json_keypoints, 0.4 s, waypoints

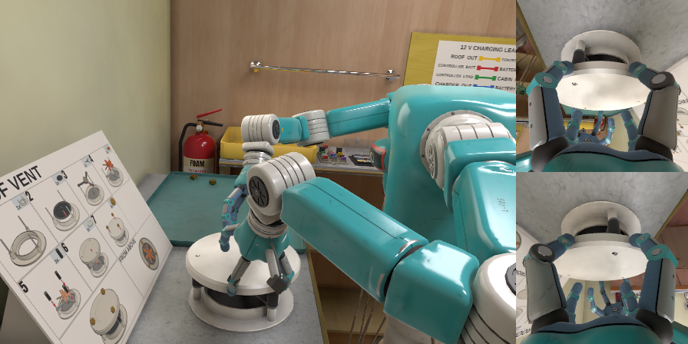R 377 213 113, -11 53 -84, -80 46 39, 97, tips 0 -56 123, 56 0 123, 0 55 124, -56 0 123. L 330 344 112, 27 -44 -86, 29 89 -36, 98, tips 0 56 123, 57 0 123, 0 -56 123, -55 0 123. Base. Camera 169 913 454, 26 -92 -29, -95 -29 6
{"right": {"points": [390.2, 149.8, 213.9, 424.4, 186.5, 90.1, 330.3, 240.1, 135.7], "thumb": [0.0, -56.0, 122.8], "index": [55.9, 0.0, 123.1], "middle": [0.0, 54.9, 123.6], "ring": [-56.0, 0.0, 122.7]}, "left": {"points": [298.0, 397.3, 214.7, 347.6, 396.7, 90.5, 313.4, 292.2, 133.5], "thumb": [0.0, 55.9, 122.9], "index": [56.7, 0.0, 123.1], "middle": [0.0, -55.7, 123.2], "ring": [-55.5, 0.0, 123.3]}, "base": [0.0, 0.0, 0.000]}

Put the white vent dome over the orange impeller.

{"right": {"points": [387.4, 152.1, 210.2, 417.7, 192.2, 88.1, 329.7, 241.2, 131.7], "thumb": [0.0, -52.6, 123.8], "index": [59.1, 0.0, 123.1], "middle": [0.0, 59.9, 122.6], "ring": [-60.0, 0.0, 122.7]}, "left": {"points": [298.1, 395.6, 211.2, 349.0, 396.4, 86.3, 313.4, 287.7, 131.8], "thumb": [0.0, 57.6, 123.7], "index": [50.2, 0.0, 124.1], "middle": [0.0, -59.7, 123.2], "ring": [-59.5, 0.0, 123.3]}}
